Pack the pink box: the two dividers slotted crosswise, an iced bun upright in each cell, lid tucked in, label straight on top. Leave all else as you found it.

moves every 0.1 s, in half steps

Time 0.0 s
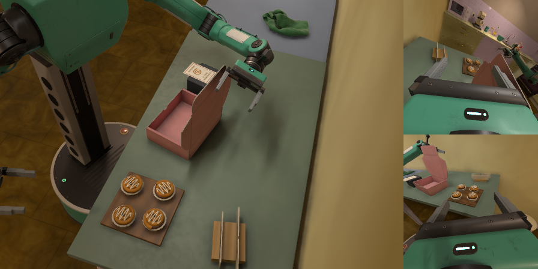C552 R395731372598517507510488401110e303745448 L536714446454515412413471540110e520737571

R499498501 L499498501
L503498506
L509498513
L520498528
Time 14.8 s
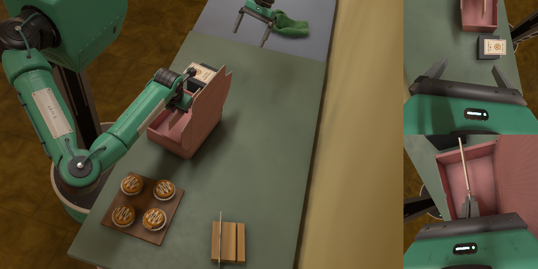C552 R495750466517594529586500448002e433704371 L554719528468586461423500563110e516705616

R500502500
hold
hold
hold
R497506497500500500509
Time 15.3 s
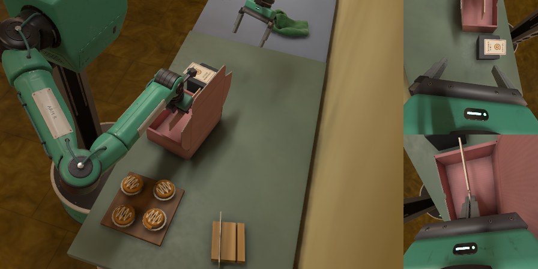C552 R495751465518594529586500448002e433705372 L554719528468586461423500563110e516705616

R499516493500498500500
R499536490
R499550490500500500509
R497560494
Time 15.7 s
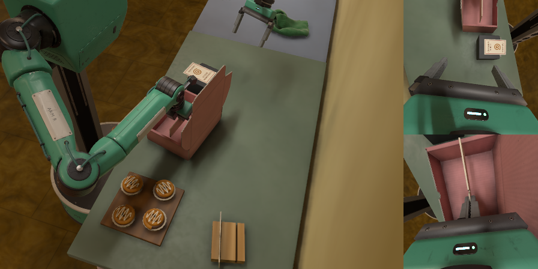C552 R496759464517594530586501449002e431708372 L554719528468586461423500563110e516705616

R497560497
R497552500
R497540500
R497528500
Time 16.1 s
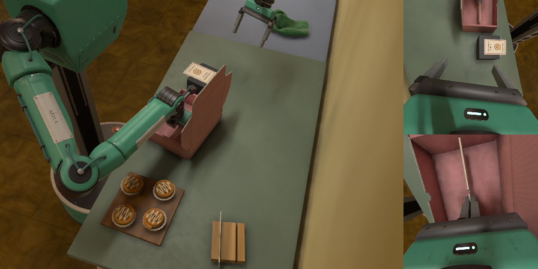C552 R496769464517594530586501449002e429713373 L554719528468586461423500563110e516705616

R499518499
hold
hold
hold
R496498498499500499523
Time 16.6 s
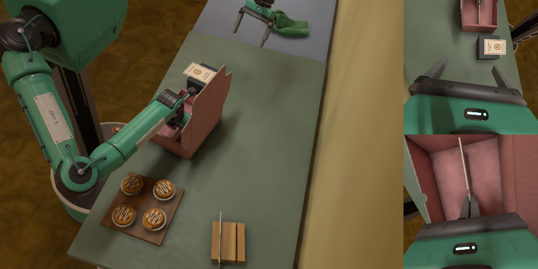C552 R496771464517594530586501449002e429714374 L554719528468586461423500563110e516705616

hold
hold
hold
hold
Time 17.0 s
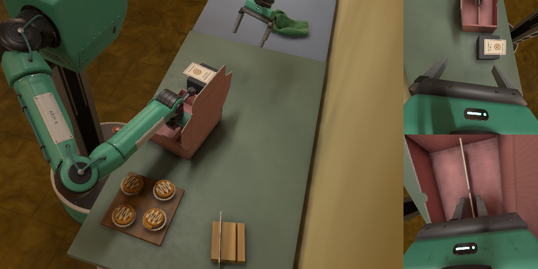C552 R496771464518594529586500449025e429714373 L554719528468586461423500563110e516705616

hold
hold
hold
hold
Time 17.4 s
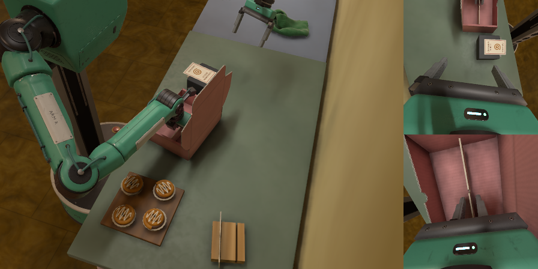C552 R496771464518594529586500449025e429714373 L554719528468586461423500563110e516705616

hold
hold
R497488500
R497476500e507484496
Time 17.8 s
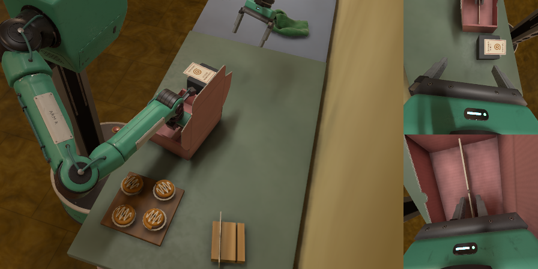C552 R496770464518594529586500449025e429714373 L554719528468586461423500563110e516705616

R499454499
R496438496
R477432484500510500500
R453440464501520501503
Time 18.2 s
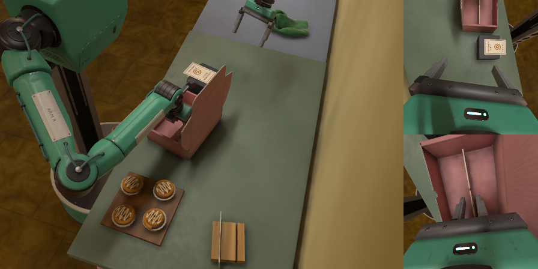C552 R494759463518594528585500447025e429708371 L554719528468586461423499563110e516705616

R431458446501530501500
R420474438500536500500 L496496498
R418484435500538500500
R423486435500538500503
